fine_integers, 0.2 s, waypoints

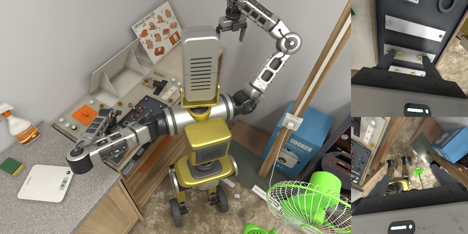R 317 -250 438, 0 0 -100, 0 -100 0, 110. L 210 404 48, 0 0 -100, -77 -64 0, 74. Base. Camera -552 229 1088, 61 -13 -78, -27 -96 -6
31676,-24996,43778,-31411,3,1,11000,20986,40410,4791,-28441,13343,9,7352,0,0,0

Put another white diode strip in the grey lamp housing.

31666,-24989,43805,-31415,0,-3,11000,21110,40070,5691,-28427,13336,13,8156,-4,3,0
